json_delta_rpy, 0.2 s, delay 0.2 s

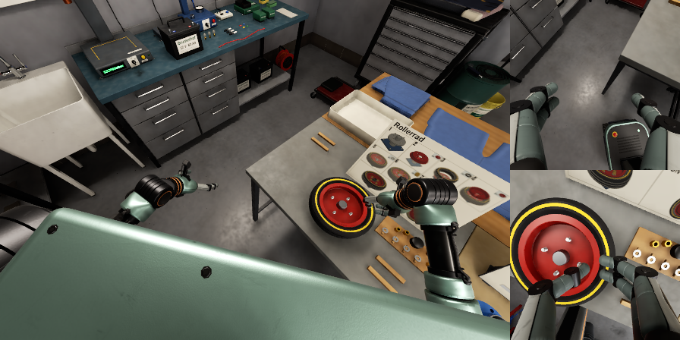R 440 -346 153, 20 1 -98, -18 -98 -5, 13, tips 0 -16 143, 12 14 144, -12 14 144. L 403 300 151, 60 -11 -79, -18 -98 0, 107, tips 0 63 145, 12 -61 147, -12 -62 147. Base. Camera 118 16 797, 50 12 -86, 23 -97 0

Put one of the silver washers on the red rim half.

{"right": {"position": {"x": -7.5, "y": -35.3, "z": -36.6}, "rotation": {"roll": 0.2, "pitch": 3.7, "yaw": -9.4}, "grip": 0.20}}
